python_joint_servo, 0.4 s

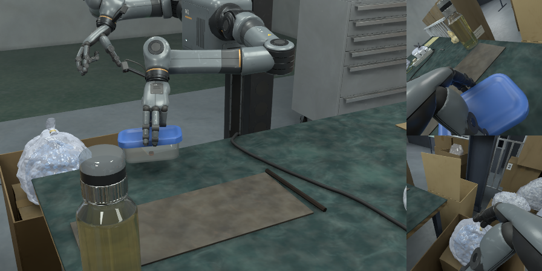R joints 78 36 -54 95 -118 71 -103, 533 141 203, -8 44 -89, 99 10 -4, 96, tips 17 -13 122, 29 106 123, 6 107 125, -13 40 67. L joints 4 83 -8 115 42 -91 99, 514 515 112, 8 1 -100, -34 -94 -4, 94, tips 17 8 123, 29 -103 124, 6 -102 124, -13 -42 57. Torso joints 517. Camera 924 1639 623, -41 -82 -40, -89 45 0
right.servo_j([1.354, 0.622, -0.940, 1.660, -2.067, 1.240, -1.801])
right.gripper.move(0.096)
right.move_thumb(0.017, -0.013, 0.122)
right.move_index(0.029, 0.106, 0.123)
right.move_middle(0.006, 0.107, 0.125)
right.move_ring(-0.013, 0.040, 0.067)
left.servo_j([0.069, 1.441, -0.142, 2.014, 0.737, -1.590, 1.722])
left.gripper.move(0.094)
left.move_thumb(0.017, 0.008, 0.123)
left.move_index(0.029, -0.103, 0.124)
left.move_middle(0.006, -0.102, 0.124)
left.move_ring(-0.013, -0.042, 0.057)
torso.move(0.517)

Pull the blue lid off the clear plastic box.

right.servo_j([1.161, 0.437, -0.940, 1.542, -2.169, 0.843, -1.758])
left.servo_j([-0.263, 1.431, 0.194, 2.129, 0.798, -1.333, 1.356])
left.gripper.move(0.079)
left.move_thumb(0.018, -0.011, 0.126)
left.move_index(0.028, -0.094, 0.127)
left.move_middle(0.006, -0.091, 0.125)
left.move_ring(-0.013, -0.041, 0.058)
